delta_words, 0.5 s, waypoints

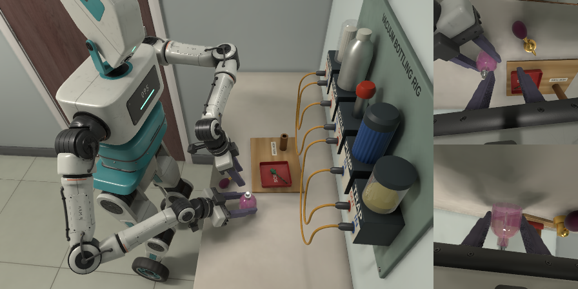R 38 982 601, 81 48 35, -40 0 92, 60. L 12 888 652, 34 94 4, -9 -1 100, 50. Base. Camera 1012, -6 74 67, 100 8 0

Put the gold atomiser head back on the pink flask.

R right 0 tipaway 0 close 14 L left 30 down 53 away 65 tipaway 3 ccw 22 tipleft 1 B500500500
